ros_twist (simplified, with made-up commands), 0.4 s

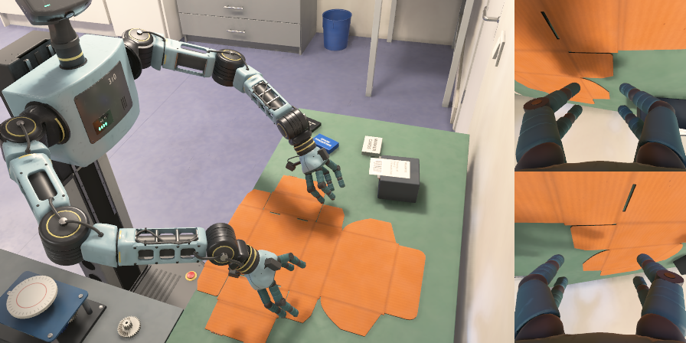R 690 -211 876, 60 24 -76, -15 97 19, 99, tips 19 -57 131, 19 58 132, -19 58 132, -19 -58 132. L 696 135 872, 59 -25 -77, 16 97 -19, 52, tips 19 34 131, 19 -35 131, -19 -35 131, -19 35 131. Base. Camera 896 -790 1770, -31 69 -65, 93 36 -7

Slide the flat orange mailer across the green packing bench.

right_twist: {linear: {x: 0.002, y: -0.007, z: -0.066}, angular: {x: 0.01, y: 0.01, z: 0.00}}
right_gripper: {position: 0.068}
right_thumb: {thumb_x: 0.000, thumb_y: 0.033, thumb_z: 0.000}
right_index: {index_x: 0.000, index_y: -0.031, index_z: 0.001}
right_middle: {middle_x: 0.000, middle_y: -0.031, middle_z: 0.001}
right_ring: {ring_x: 0.000, ring_y: 0.031, ring_z: 0.001}
left_twist: {linear: {x: 0.003, y: 0.003, z: -0.067}, angular: {x: 0.00, y: -0.01, z: 0.00}}
left_gripper: {position: 0.036}
left_thumb: {thumb_x: 0.000, thumb_y: -0.009, thumb_z: -0.001}
left_index: {index_x: 0.000, index_y: 0.017, index_z: -0.002}
left_middle: {middle_x: 0.000, middle_y: 0.017, middle_z: -0.002}
left_ring: {ring_x: 0.000, ring_y: -0.018, ring_z: -0.002}
cmd_vel: {linear: {x: 0.000, y: 0.000}, angular: {z: 0.000}}
